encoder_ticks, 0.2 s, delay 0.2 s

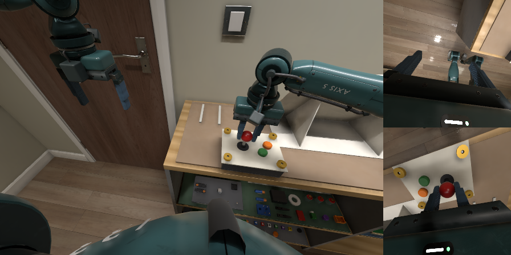R joints 91 33 -86 103 -87 94 74, 441 -103 104, -1 1 -100, 7 100 1, 32. L joints -23 130 33 111 126 -80 38, 393 289 216, 0 0 -100, 0 -100 0, 110. Torso joints 304. Base. Camera 110 13 436, 71 12 -69, 16 -99 0
3086,2418,1075,3215,1054,3122,2890,32,1784,3533,2420,3314,3476,1139,2477,110,304,0,0,2048

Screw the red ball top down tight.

3085,2420,1075,3217,1055,3120,2961,47,1784,3533,2420,3314,3476,1138,2477,110,304,0,0,2048
